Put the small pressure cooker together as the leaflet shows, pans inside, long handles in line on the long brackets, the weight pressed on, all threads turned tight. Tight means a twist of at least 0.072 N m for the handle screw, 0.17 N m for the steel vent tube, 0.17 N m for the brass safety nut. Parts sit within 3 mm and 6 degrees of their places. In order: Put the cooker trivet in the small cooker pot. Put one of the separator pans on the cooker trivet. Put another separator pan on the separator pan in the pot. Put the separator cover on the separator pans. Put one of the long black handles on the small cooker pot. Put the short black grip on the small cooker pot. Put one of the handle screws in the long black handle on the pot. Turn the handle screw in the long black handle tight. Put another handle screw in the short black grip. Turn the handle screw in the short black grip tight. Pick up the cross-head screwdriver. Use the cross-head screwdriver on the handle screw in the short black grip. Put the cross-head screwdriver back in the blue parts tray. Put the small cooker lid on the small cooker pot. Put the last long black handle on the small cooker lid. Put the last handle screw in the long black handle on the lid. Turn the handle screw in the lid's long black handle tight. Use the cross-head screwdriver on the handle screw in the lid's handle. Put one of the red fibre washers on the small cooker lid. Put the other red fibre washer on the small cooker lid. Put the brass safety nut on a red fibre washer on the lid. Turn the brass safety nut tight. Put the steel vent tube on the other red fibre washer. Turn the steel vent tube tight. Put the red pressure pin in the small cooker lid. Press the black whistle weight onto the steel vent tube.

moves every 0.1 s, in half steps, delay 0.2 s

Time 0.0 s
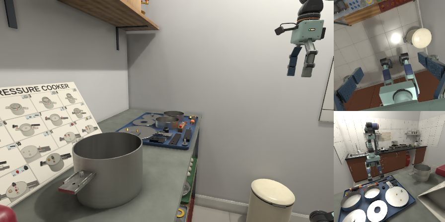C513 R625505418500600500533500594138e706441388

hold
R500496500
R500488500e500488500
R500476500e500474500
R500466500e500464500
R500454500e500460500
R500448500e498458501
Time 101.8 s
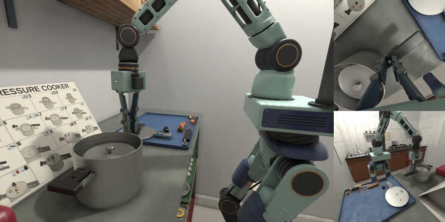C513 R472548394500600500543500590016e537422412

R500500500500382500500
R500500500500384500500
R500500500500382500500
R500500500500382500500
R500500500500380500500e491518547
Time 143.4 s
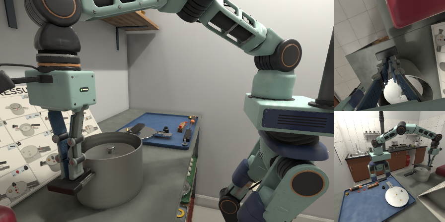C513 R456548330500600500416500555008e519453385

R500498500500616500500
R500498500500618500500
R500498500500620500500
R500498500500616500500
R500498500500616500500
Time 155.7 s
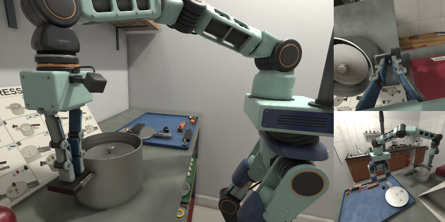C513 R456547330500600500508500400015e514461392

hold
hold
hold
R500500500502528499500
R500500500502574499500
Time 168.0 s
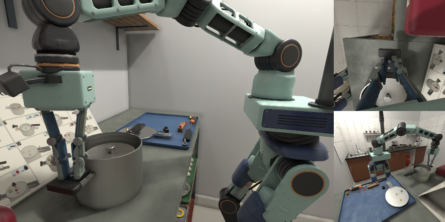C513 R455547330500600500408500461016e517457389

R500502500498382501500
R500502500498382501500
R500500500500382500500
R502502499500408500484e490518510
R501500497500456500500
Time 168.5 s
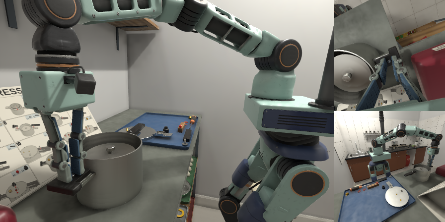C513 R455548330500600500483500401016e515460392

R500500500
hold
R500500500500526500500
R500500500500572500500
R500500500500604500500
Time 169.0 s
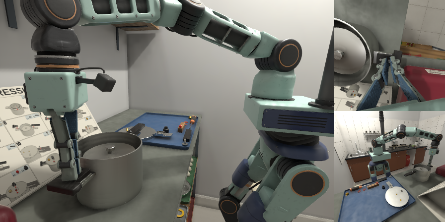C513 R456548330500600500512500401008e514462392

R500500500500610500500
R500500500500612500500
R500500500502612499500
R500498500502614499500
R500498500500612500500e506488491
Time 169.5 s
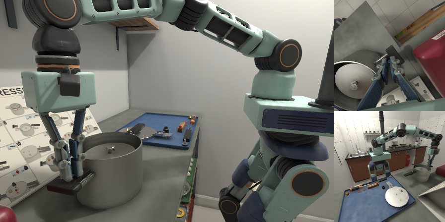C513 R456548330500600500424500435008e516458389

R500498500500612500500
R500498500500614500500
R500498500502614499500
R498498501500612500500
R498498501500612500500
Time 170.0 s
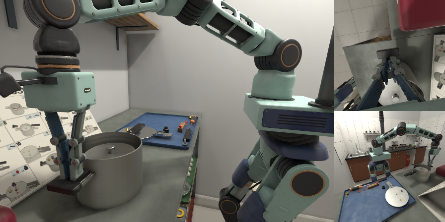C513 R456548330500600500406500535008e519455386

R498498501500612500500
R500498500502612499500e507496485
R500498500500612500500
R500498500500612500500
R500498500500614500500
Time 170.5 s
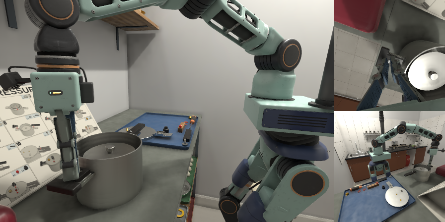C513 R456548330500600500486500599008e521452382

R500498500502612499500
R500498500500612500500
R500498500501612502500
R500498500501614502500
R500498500500612500500
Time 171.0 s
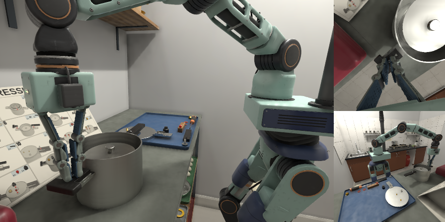C513 R456548330500600499581500559008e524450376

R500498500500610500500
R500498500502608499500e508502487
R501498502502600499500
R501498502500584500500
R501498502501566502500
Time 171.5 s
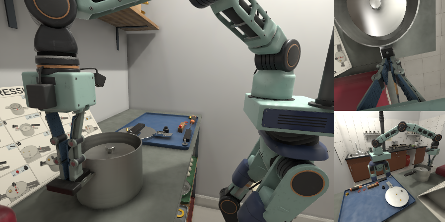C513 R455548330500600500592500460008e527450372

R501498502501556502500
R501500502500548500500e511502478
R500498500502530499500e515506475
hold
R501498502500502500500
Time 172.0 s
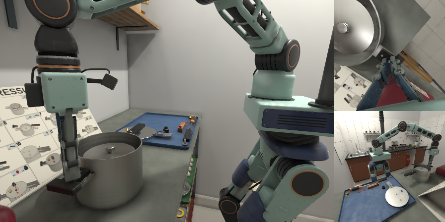C513 R455548330500600499556499417008e530450367

hold
hold
R500498500500498500510
R500498500500500500508
hold
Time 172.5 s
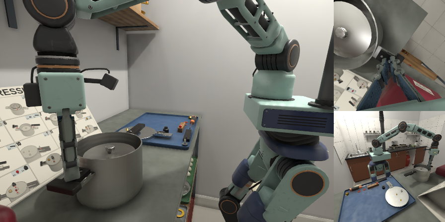C513 R455548330500600500554500416008e530450367

R500502500
hold
hold
hold
R500496500
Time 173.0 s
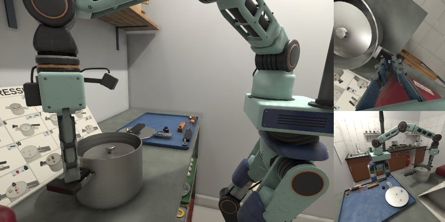C513 R455548330500600500554500416016e530450367

R500492500500492500500
R500496500500454500500
R500502500500414500500
R500502500500394500500
R500498500500394500500
R500496500500392500500
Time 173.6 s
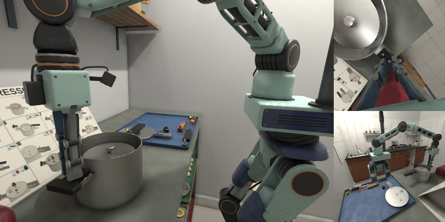C513 R456548331500600500585500447016e529450369

R499496498500394500500
R499498498500392500500
R500500500500392500500
R501500502500392500500
R500500500500392500500
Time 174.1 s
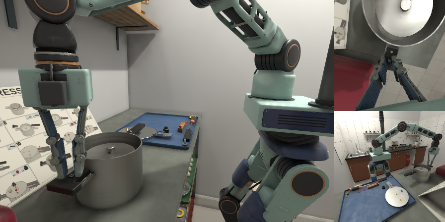C513 R455547330500600500584500554016e526450374

R500500500500392500500
R500500500500394500500
R500500500500394500500
R500500500499392498500
R500502500500392500500
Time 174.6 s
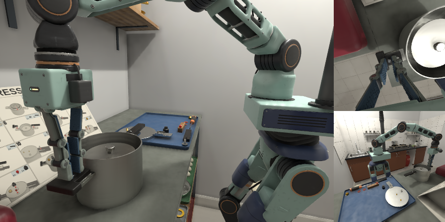C513 R455547330499600500508500600016e523450379

R500502500500392500500
R500502500500392500500
R500504500500392500500
R500504500500392500500
R500504500500400500484e485516517
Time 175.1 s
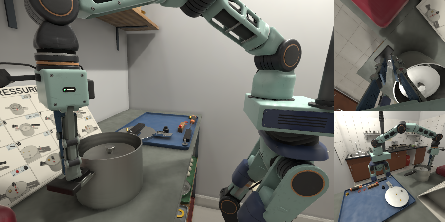C513 R455547330500600500419500559016e521452383

R500504500500438500500
hold
hold
R500500500500508500500
R500500500500546500500
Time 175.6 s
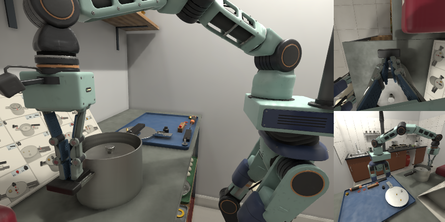C513 R456548330500600500400500504008e519455385

R500500500500588500500
R500500500500606500500
R500500500500608500500
R500500500500610500500
R500500500500608500500
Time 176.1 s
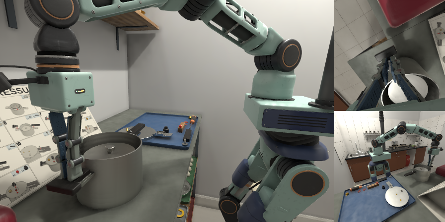C513 R456548330500600500423500564008e521452382

R500500500502610499500
R500500500502608499500
R500500500500602500500
R500500500500594500500
R500500500500592500500
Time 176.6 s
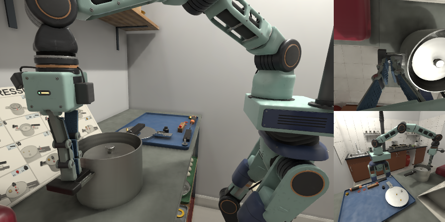C513 R455548330500600500514500599008e524451377

R500500500501584502500
R500500500501552502500
hold
hold
R500500500500500500500
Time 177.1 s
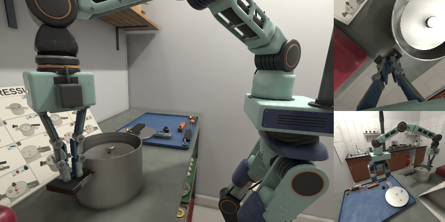C513 R456548330500600500573500568008e526450374

R500500500500500500510
R500500500500500500508
hold
hold
hold
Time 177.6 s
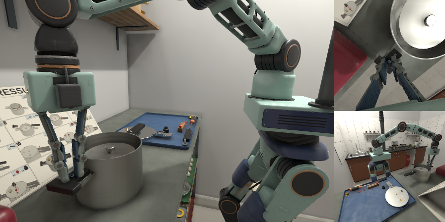C513 R456548330500600500573500568016e526450374

hold
R500496500
R500492500500494500500
R500494500500456500500
R500500500500418500500e488504521
R498500501500402500500
R500498500500396500500
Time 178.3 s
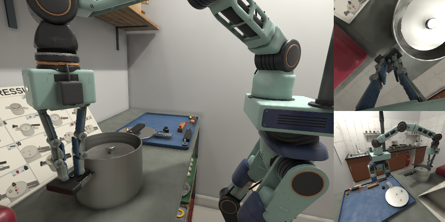C513 R456547330500600500556500583016e525450376

R500498500500396500500
R500500500500396500500
R500500500500398500500
R500502500500398500500
R500502500500398500500
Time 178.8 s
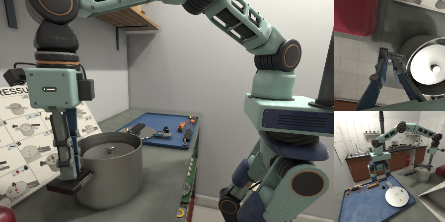C513 R455547330500600500462500593016e522451381

R500502500500398500500
R502504499500398500500
R500506500500404500484
R500504500500440500500
hold
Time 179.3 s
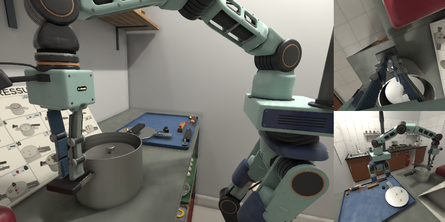C513 R456548330500600500402500521016e519454385

R500500500
hold
hold
R500502500500508500500
R500502500500546500500
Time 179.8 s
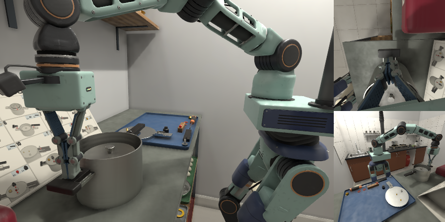C513 R456548330500600500400500504000e519454385

R500502500500586500500
R500502500502606499500
R502502499502608499500e505498487
R500502500500586500500
R500502500500542500500
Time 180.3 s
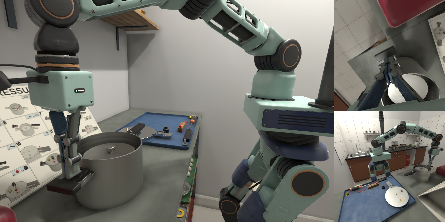C513 R455548330500600500423500564000e521453382

R500502500500510500500
hold
hold
R500498500500500500500
R500496500500500500510
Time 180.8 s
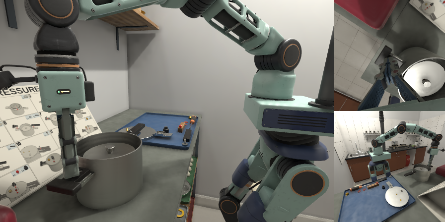C513 R456548330500600500445500584000e521452381

hold
hold
hold
hold
hold
hold
